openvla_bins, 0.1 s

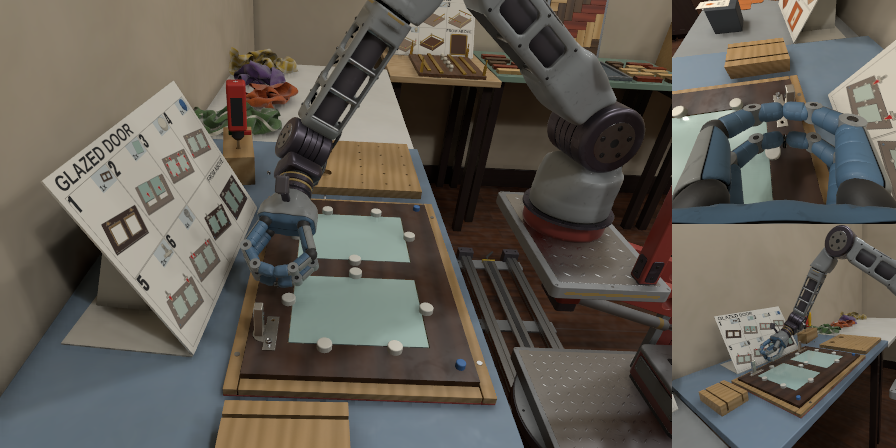R -92 86 727, -14 88 -46, -99 -11 9, 0, tips 18 -7 130, 18 6 130, -18 10 131, -18 -9 131. Base. Camera 1356, 5 -85 -53

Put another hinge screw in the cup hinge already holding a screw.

128 130 124 116 131 133 0 128 128 128 128 128 128 128 128 128 128 128 128 128 128 128
